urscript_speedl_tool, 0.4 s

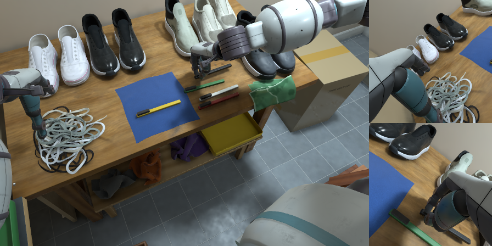R 70 691 700, -2 100 5, -50 -5 87, 6, tips 22 44 153, 30 71 154, 5 71 155. L -361 532 397, -1 100 -1, 20 -1 -98, 119, tips 22 14 152, 30 -130 154, 6 -130 154. Base. Camera 1495, 1 83 56, 100 -1 0

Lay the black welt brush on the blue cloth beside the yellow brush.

speedl(in_tool([0.105, -0.010, -0.044, 0.01, 0.02, 0.02]), a=5) # right
rq_move(255) # right
set_thumb([0.000, 0.000, 0.000]) # right
set_index([0.000, 0.000, 0.000]) # right
set_middle([0.000, 0.000, 0.000]) # right
speedl(in_tool([0.000, 0.000, 0.000, 0.00, 0.00, 0.00]), a=5) # left
rq_move(0) # left
set_thumb([0.000, 0.000, 0.000]) # left
set_index([0.000, 0.000, 0.000]) # left
set_middle([0.000, 0.000, 0.000]) # left
set_base([0.000, 0.000, 0.000])
